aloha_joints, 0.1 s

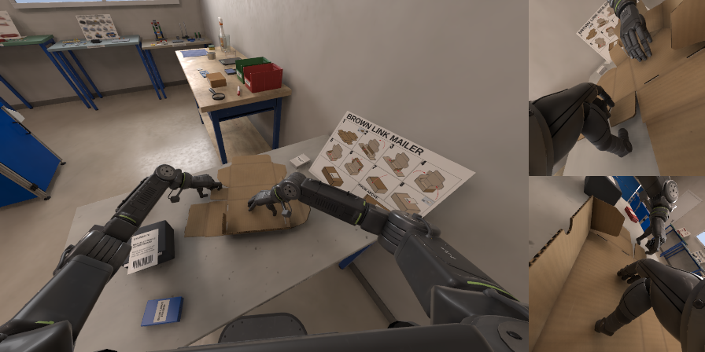R joints 47 31 -69 91 68 -51 -23, 491 -25 13, 2 2 -100, 31 95 3, 81, tips 13 -7 102, 18 90 104, 4 90 105, -10 89 102, -23 88 86. L joints 44 29 -40 54 97 -65 -78, 594 176 13, 7 -25 -97, -28 92 -26, 28, tips 14 -12 90, 13 -68 91, 5 -37 62, -8 -34 55, -18 -33 50. Torso joints 740. Base. Camera 130 -6 609, 68 -5 -74, -7 -100 0
[0.765, 0.500, -0.693, 0.939, 1.688, -1.128, -1.370, 0.34, 0.014, -0.012, 0.090, 0.013, -0.068, 0.091, 0.005, -0.037, 0.062, -0.008, -0.034, 0.055, -0.018, -0.033, 0.050, 0.821, 0.541, -1.197, 1.589, 1.184, -0.887, -0.405, 1.00, 0.013, -0.007, 0.102, 0.018, 0.090, 0.104, 0.004, 0.090, 0.105, -0.010, 0.089, 0.102, -0.023, 0.088, 0.086, 0.740, 0.000, 0.000, 0.000]

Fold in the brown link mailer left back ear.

[0.769, 0.497, -0.695, 0.929, 1.686, -1.128, -1.372, 0.35, 0.013, -0.011, 0.090, 0.013, -0.068, 0.091, 0.005, -0.037, 0.062, -0.008, -0.034, 0.055, -0.018, -0.033, 0.049, 0.822, 0.526, -1.209, 1.559, 1.183, -0.897, -0.412, 1.00, 0.012, -0.007, 0.102, 0.017, 0.090, 0.104, 0.003, 0.092, 0.106, -0.010, 0.090, 0.102, -0.023, 0.088, 0.086, 0.739, 0.000, 0.000, 0.000]
